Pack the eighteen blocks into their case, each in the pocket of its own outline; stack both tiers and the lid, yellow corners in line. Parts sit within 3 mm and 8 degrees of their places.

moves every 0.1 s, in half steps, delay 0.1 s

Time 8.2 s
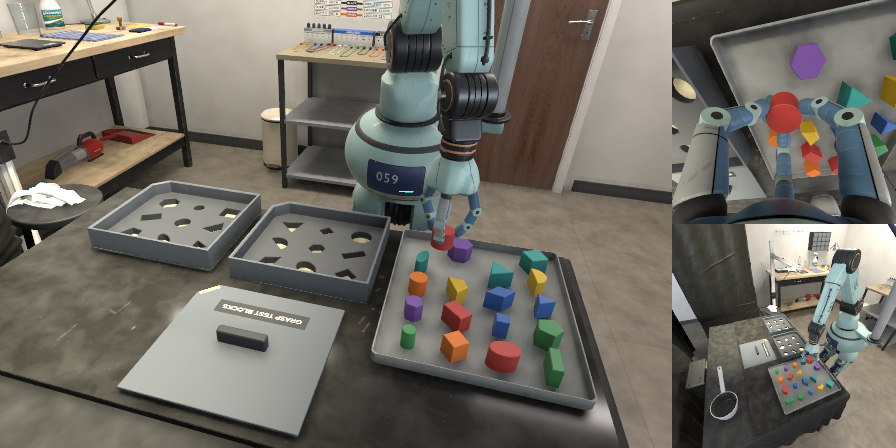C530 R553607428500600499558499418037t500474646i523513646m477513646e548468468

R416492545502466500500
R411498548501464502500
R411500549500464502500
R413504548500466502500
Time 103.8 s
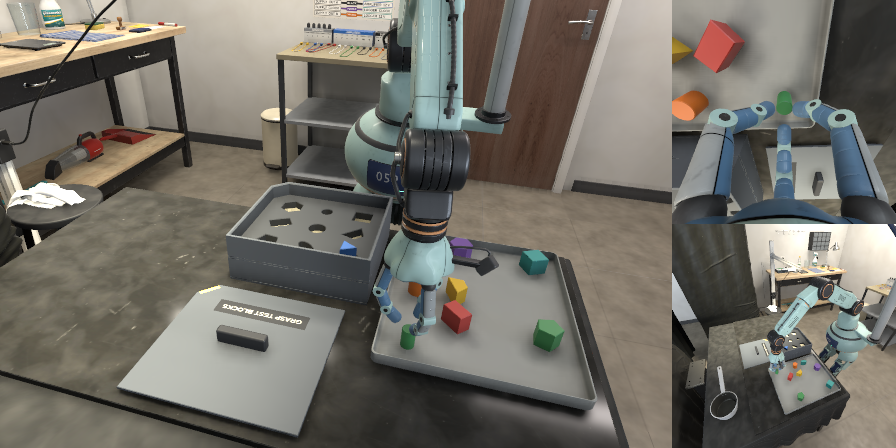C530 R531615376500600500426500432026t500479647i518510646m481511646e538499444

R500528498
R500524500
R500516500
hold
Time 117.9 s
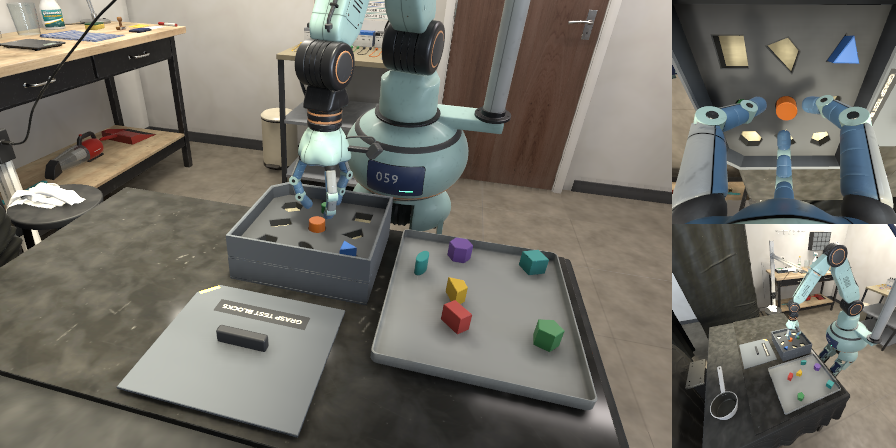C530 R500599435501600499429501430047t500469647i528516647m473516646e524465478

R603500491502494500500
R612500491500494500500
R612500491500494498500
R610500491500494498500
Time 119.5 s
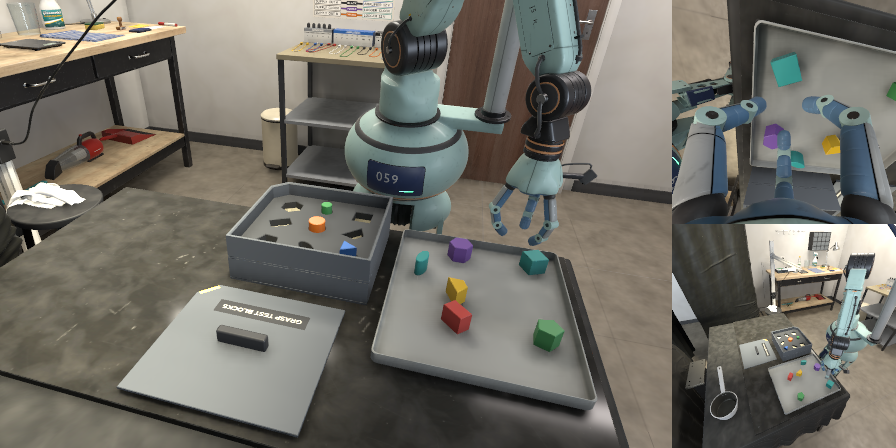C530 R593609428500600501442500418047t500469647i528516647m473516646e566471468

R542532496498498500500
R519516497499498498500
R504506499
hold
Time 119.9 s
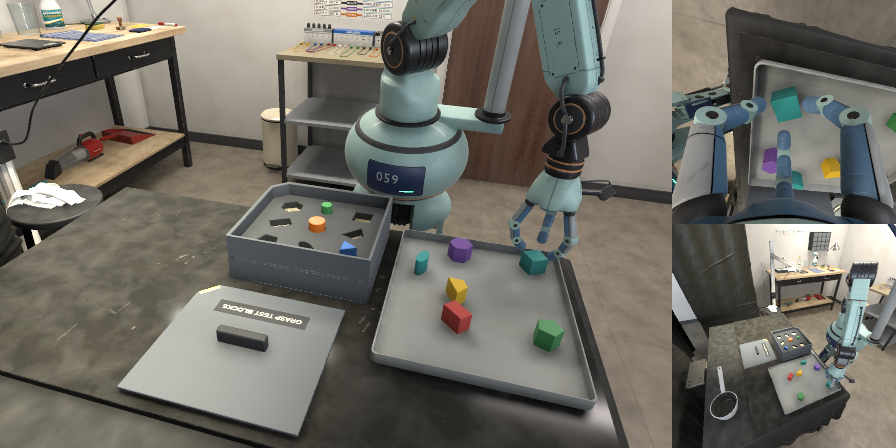C530 R601615427500600500443500417047t500469647i528516647m473516646e574477463

R500500500
R500502500
R500516500
R498528500
R498528500
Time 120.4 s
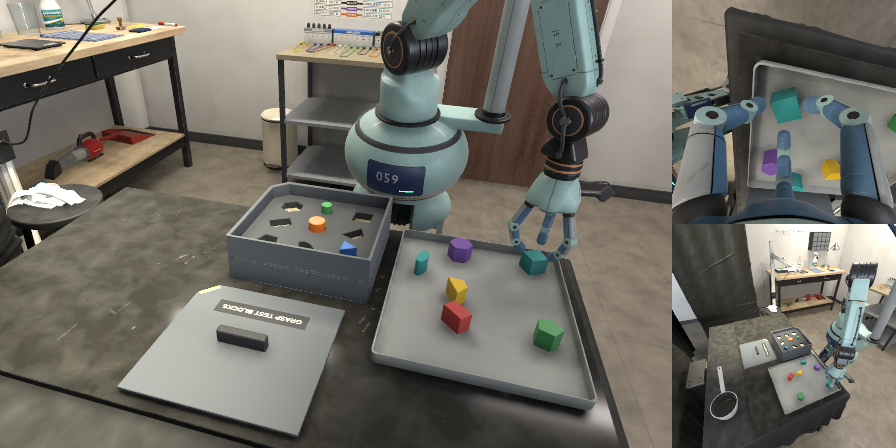C530 R601617427500600500443500418047t500469647i528516647m473516646e575480461

R500520500
R500510500
hold
hold
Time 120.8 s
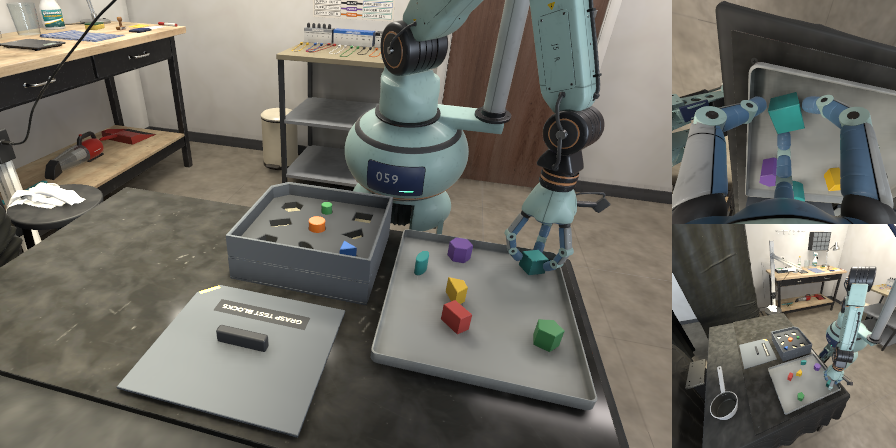C530 R601621427500600500443500418047t500469647i528516647m473516646e575481460

Rt500505500i496497500m504498500
hold
Rt500505500i496497500
Ri498499500m504498500
Rm501499500
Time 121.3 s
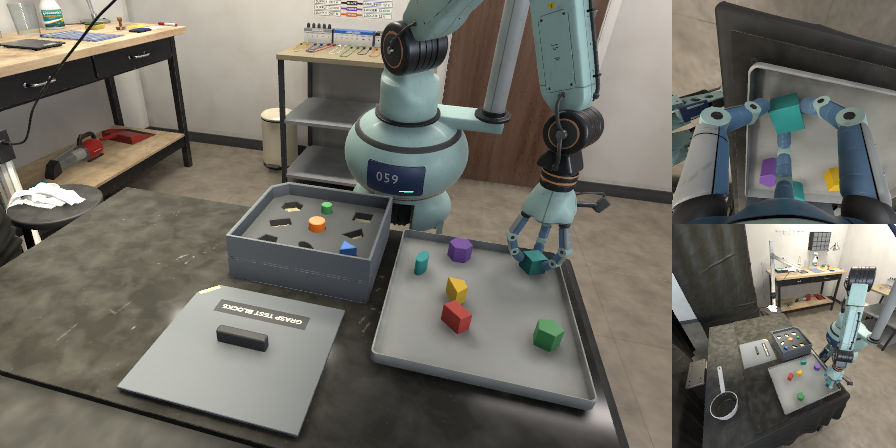C530 R601621427500600500443500418040t500473647i525514647m476514647e575481460

Rt500505498i493496497m505497498
Rt500509497i489493496m509494496
Rt500508497i490494496m508495496
Ri491494497
R498488500
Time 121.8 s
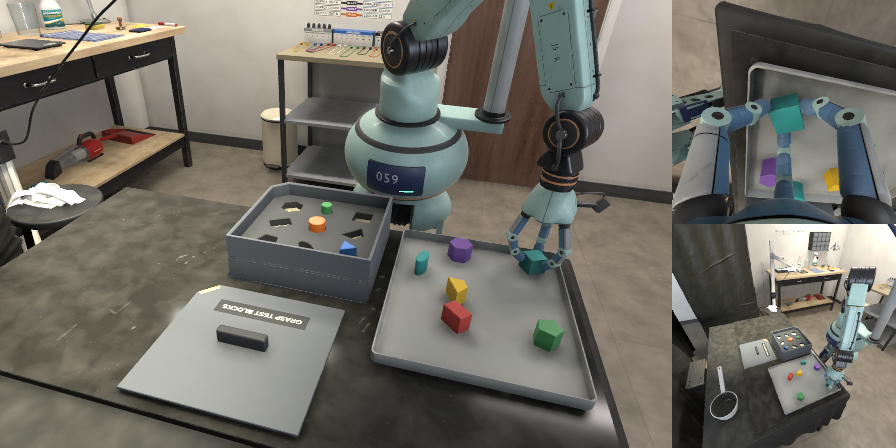C530 R601621427500600500443500418037t500474647i524514646m477513646e575481460

R493474502500502500500i492494497m507496498
R476454506500504500500
R456440511500506500500
R436436517500510500500
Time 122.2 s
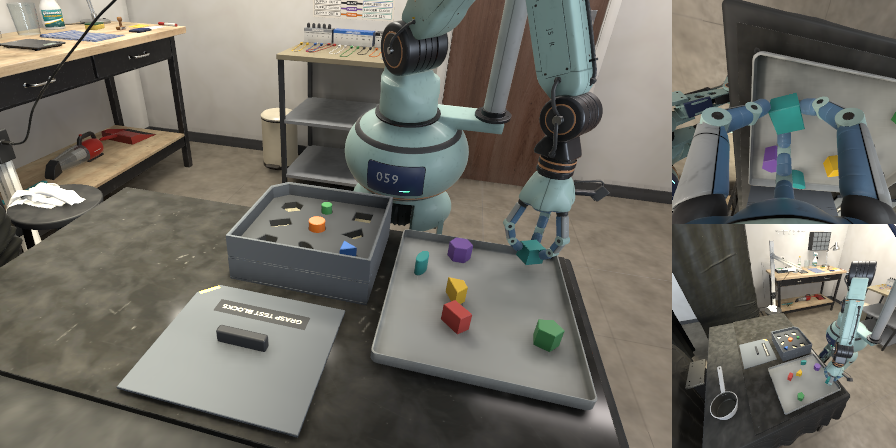C530 R597614428500600500442500419038t500474646i524514647m477513646e572477463

R423438519500514500500m508495497
R416442520502514500500t500508497i490493496m509494496
R416446520501514502500t500509496i489492495m511494495
R414452521501514502500t500510496i488492494
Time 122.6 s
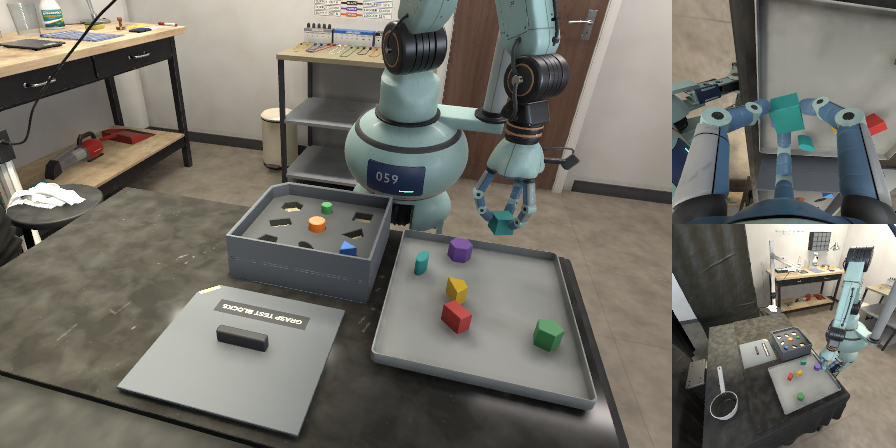C530 R580600432501600500434500425037t500474646i524514647m477513646e560465473

R407460524502514500500i488492495
R401478524500516500500
R401492524500516502500
R401498524501516502500
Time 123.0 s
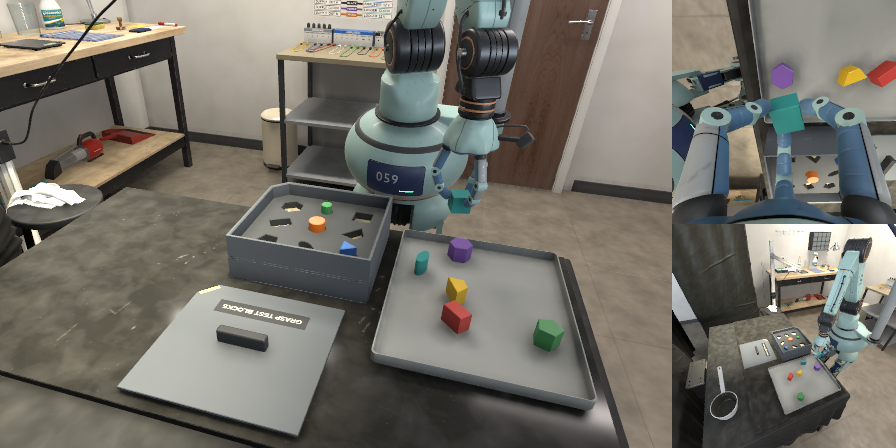C530 R560593437501600499426500433037t500474646i523514646m478513646e550458484

R399500524501516502500
R399502524500518502500
R399502524500518502500
R399506524501516502500
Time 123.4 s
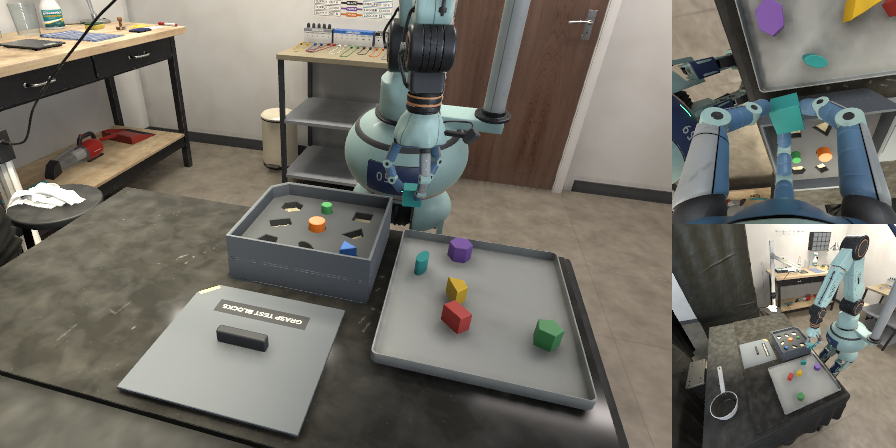C530 R536593443501600499417501444037t500474646i524514646m478513646e541456489

R407516524501514502500
R430534517501512502500
R452546510500508502500
R474540506500504502500
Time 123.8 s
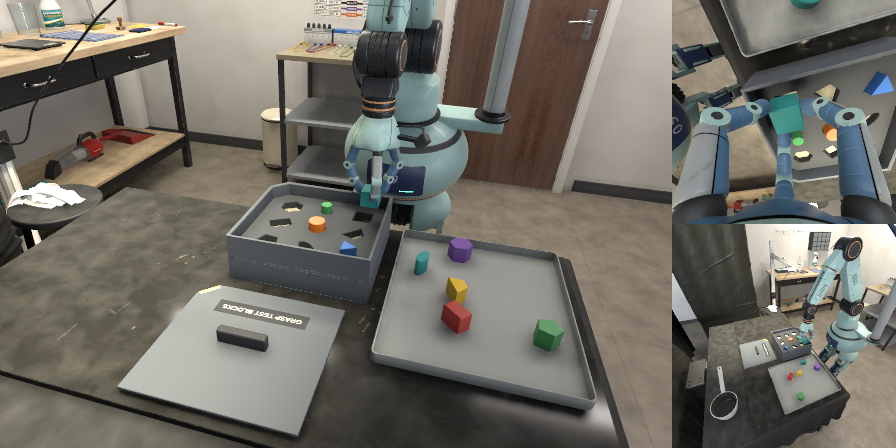C530 R521598447501600500413501451037t500474646i524514646m478513646e536458487

R491526502i489491495
R500514502t500508497i491492496m508495497
Rt500507498i493493497m506496498
R500500500
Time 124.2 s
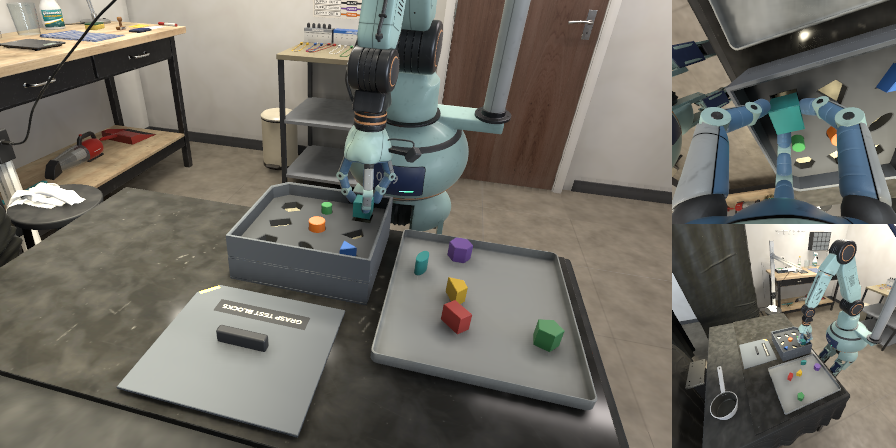C530 R519603448500600499412500452037t500474646i524513646m478513646e532461482

hold
Ri492494497
R500504500500500498500
R500510498501502496500
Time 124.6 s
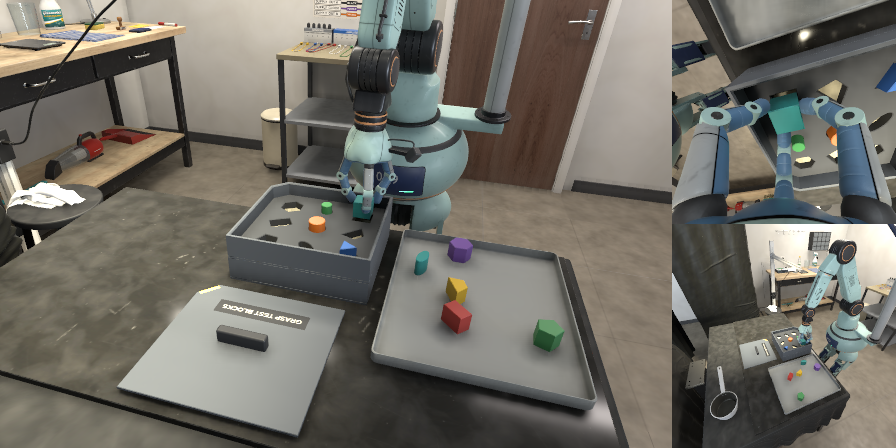C530 R519603448500600499412500452038t500473647i524513646m478513646e532461482

R499512498501502496500t500508497m507495497
R498512500i491493496
R500512500m508495497
R500512500t500509497
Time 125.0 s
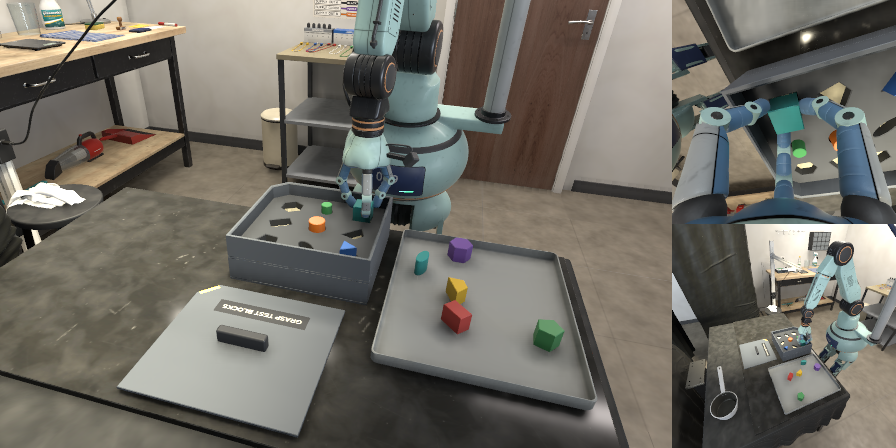C530 R519606448503600500412502453037t500473646i524513646m478513646e531463479

R500510500
R500510500
R500508500
hold
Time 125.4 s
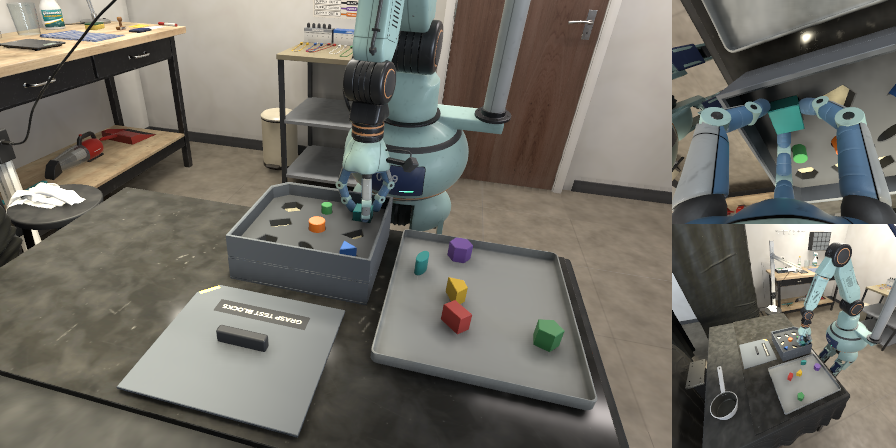C530 R519608448503600500412502453037t500473646i524513646m478513646e530464477

hold
R500500500t500508497m507495497
Rt500504499i496497499m503498499
R500502500t500499500i501500500m499500500
Rt500498500i502501500m498501500
R500496500t500496500i503502500m497502500
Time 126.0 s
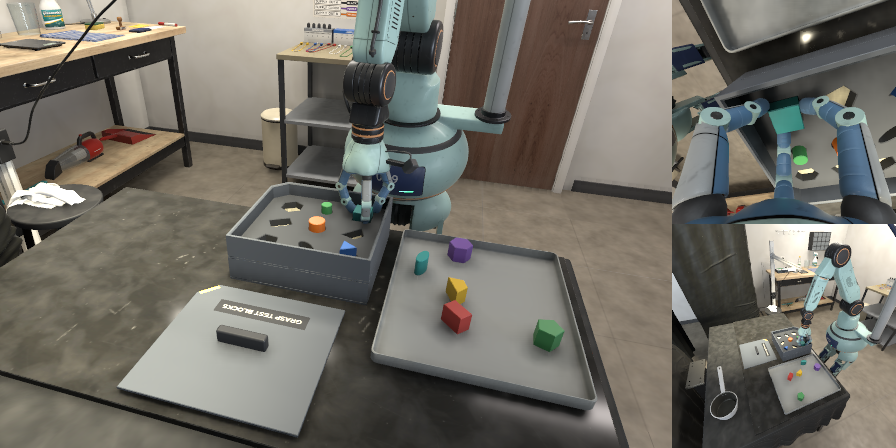C530 R519609448502600500412502453040t500472647i525514647m477513646e530465476

R500486500m497502500
R500474500
R502462499t500499500m498501500
R505456495
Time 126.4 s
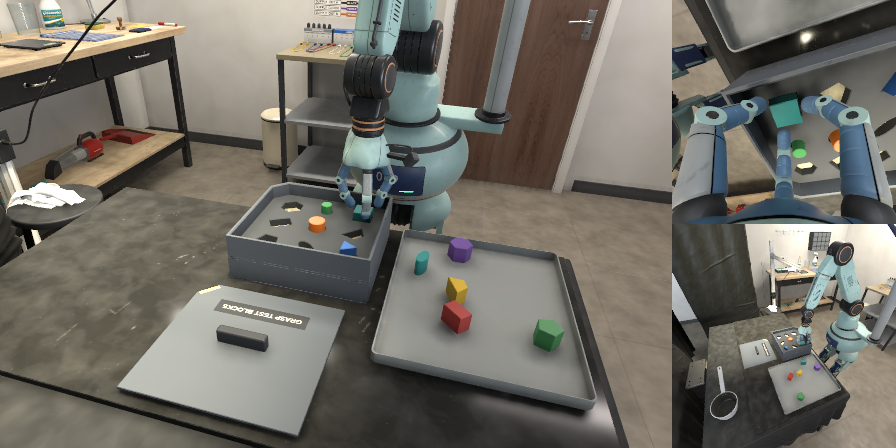C530 R519603447502600500412502453046t500468647i527515647m474515646e532461481

R517468482
R534486463
R551496445
R565500432500502500500m499501501
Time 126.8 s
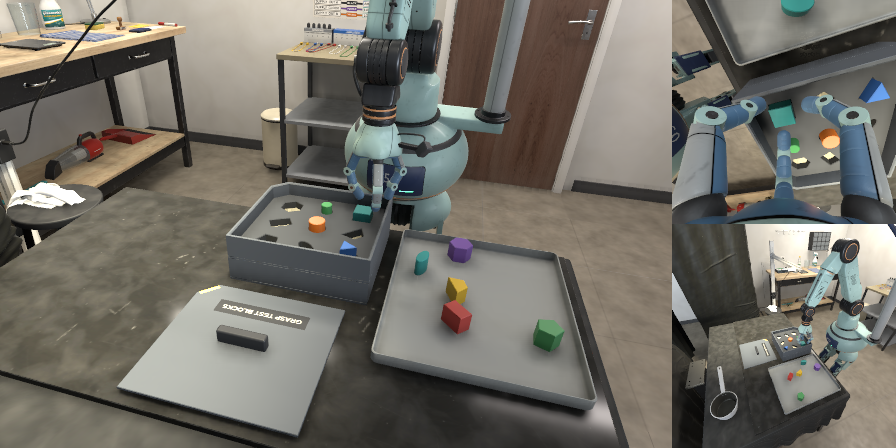C530 R524599442502600500412502453047t500468647i527515647m473516646e535460483

R573500426
R573500424
R573500426
R573500426500502500500
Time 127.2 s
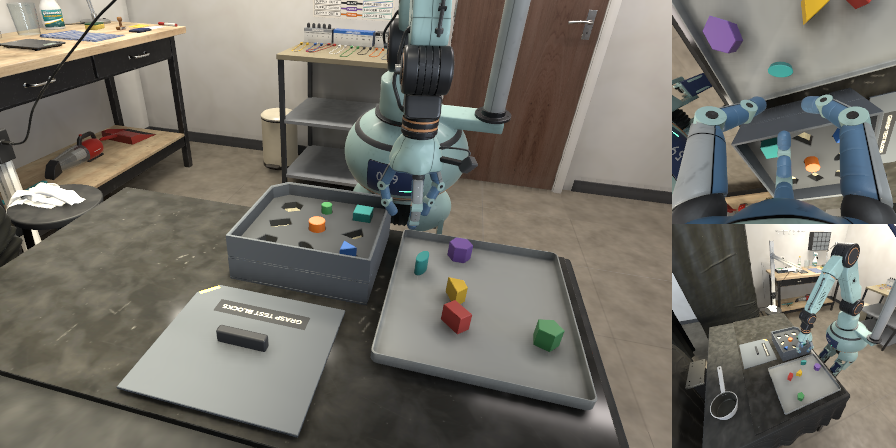C530 R540599426501600500411501453048t500468647i527515647m472517647e540463475

R573500424
R573500424
R573500424
R573502426498500500500
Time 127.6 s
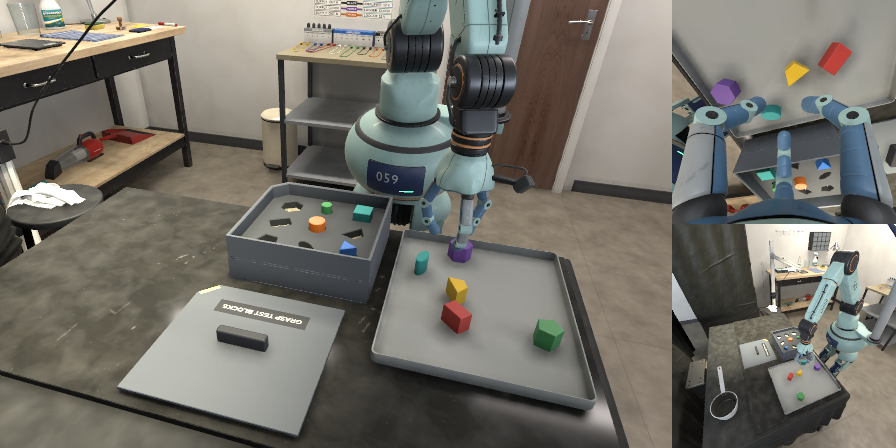C530 R556599409501600501411501454048t500468647i527515647m472517647e548470466

R573506426
R573514426498502500500
R570530429
R564542434
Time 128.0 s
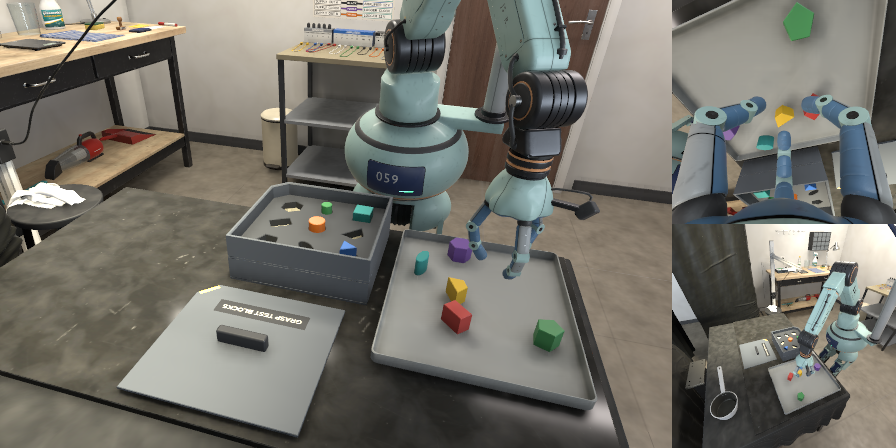C530 R573602391500600501411501455048t500468647i527515647m472517647e558482454

R560552437
R554554442
R540544457498500500500
R525530473
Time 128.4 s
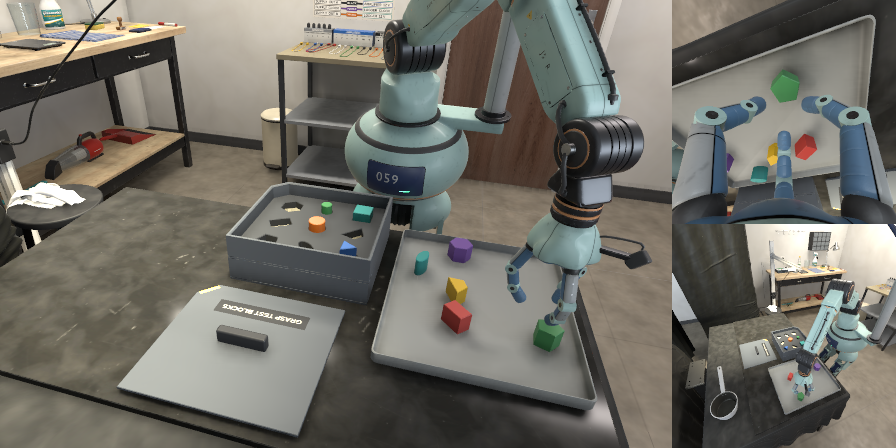C530 R585613378500600501411501455048t500468647i528515647m472517647e565498445

R512514486
hold
hold
hold
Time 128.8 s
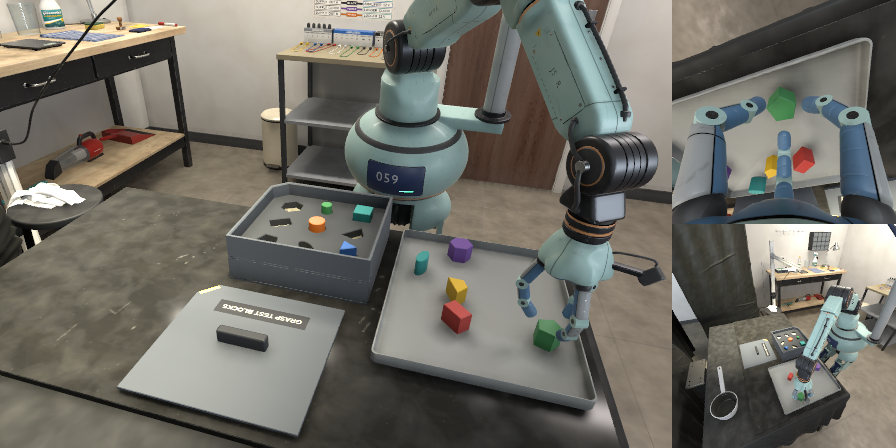C530 R587615377500600500411500455048t500468647i528515647m472517647e566501444

R500516500
R500530500500502500500
R498530500
R498522500
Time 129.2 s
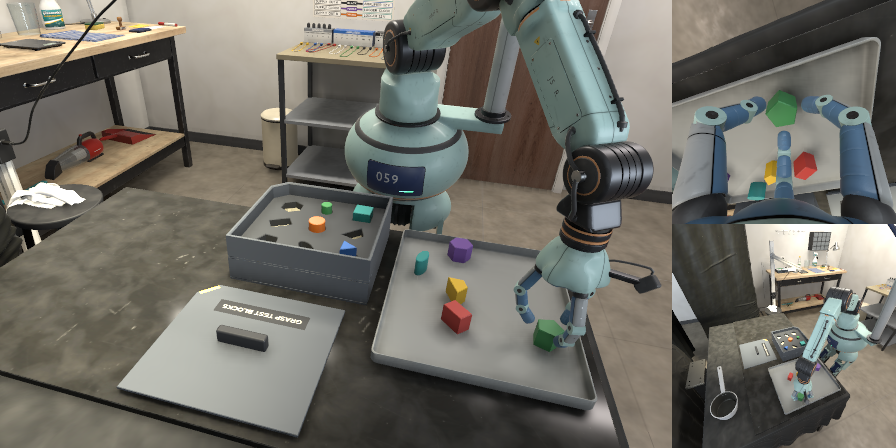C530 R587620377500600500410500456048t500468647i528515647m472517647e566503442

R500510500
hold
hold
Rt500506500i495497500m506496500
Rt500502499i498499499m502498499
